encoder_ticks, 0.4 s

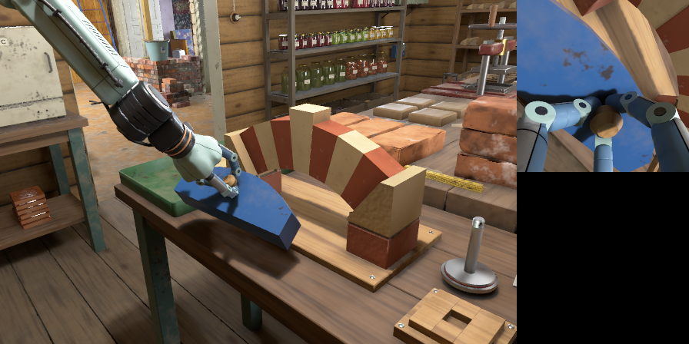R joints 53 25 111 85 36 -56, 428 -384 132, 67 -6 -74, 28 -90 33, 7, tips 0 -10 143, 11 5 145, -10 7 145. Torso joints 236. Base. Camera -78 -928 454, 68 63 -37, 67 -75 -4
2648,2332,3306,3011,2460,1409,7,0,-10,143,11,5,145,-10,7,145,236,0,0,2048

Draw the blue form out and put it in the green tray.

2533,2251,3273,2536,2419,1948,24,1,10,130,-22,-10,117,24,-12,115,236,0,0,2048
